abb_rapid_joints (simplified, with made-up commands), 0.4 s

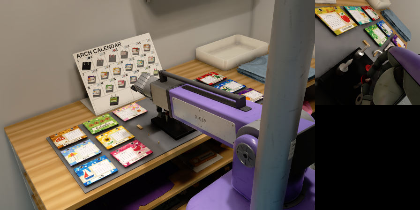R joints 6 81 93 -39 -75 85, 645 -172 63, 0 -3 -100, 14 -99 3, 1, tips 18 31 104, 18 62 105, 7 33 79, -8 30 71, -17 31 63. Torso joints 687. Base. Camera -244 536 785, 69 -51 -51, -63 -78 -6
MoveAbsJ [5.9,81.3,92.9,-39.3,-74.6,84.7], v10, fine, tool0;
g_MoveTo 1.5;
Set_thumb [17.8,31.1,104.0];
Set_index [18.3,61.9,104.6];
Set_middle [6.6,33.3,79.1];
Set_ring [-7.8,29.6,70.8];
Set_little [-17.3,31.1,63.4];
Set_torso [687.3];
Set_base [0.0,0.0,0.0];

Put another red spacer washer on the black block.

MoveAbsJ [5.8,77.9,99.3,-39.9,-72.1,87.0], v100, fine, tool0;
g_MoveTo 0.0;
Set_thumb [17.4,32.9,102.7];
Set_index [18.5,58.4,102.9];
Set_middle [6.4,33.7,79.5];
Set_ring [-8.1,29.4,70.2];
Set_little [-16.7,31.3,64.3];
Set_base [0.1,0.0,0.0];
